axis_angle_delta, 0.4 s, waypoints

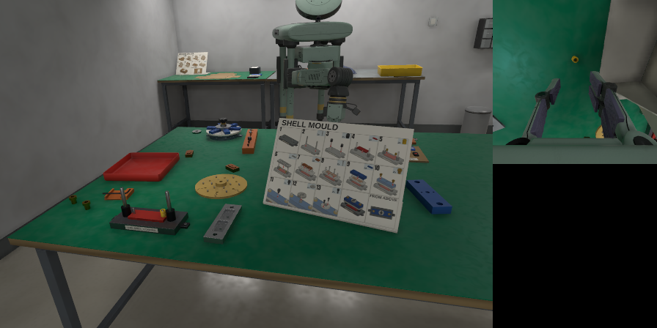R 913 -160 138, 17 -11 -98, 82 -53 20, 51. Base. Camera 2048 -587 552, -92 8 -38, 10 99 -5

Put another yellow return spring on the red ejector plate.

position: 2.2 0.8 -6.1; rotation: -0.01 -0.01 1.00 19.6
base: 0.0 0.0 0.0
